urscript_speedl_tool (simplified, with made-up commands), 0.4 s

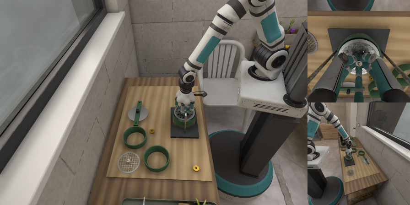R 125 780 713, 0 100 0, -84 0 -54, 12, tips 0 -14 146, 14 -4 147, 8 11 147, -8 11 146, -13 -4 147. Base. Camera 903, -5 70 71, 100 6 0

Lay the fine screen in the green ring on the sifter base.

speedl(in_tool([0.001, 0.001, 0.055, 0.00, 0.00, 0.00]), a=5)
rq_move(255)
set_thumb([0.000, 0.000, 0.000])
set_index([0.000, 0.000, 0.000])
set_middle([0.000, 0.000, 0.000])
set_ring([0.000, 0.000, 0.000])
set_little([0.000, 0.000, 0.000])
set_base([0.000, 0.000, 0.000])
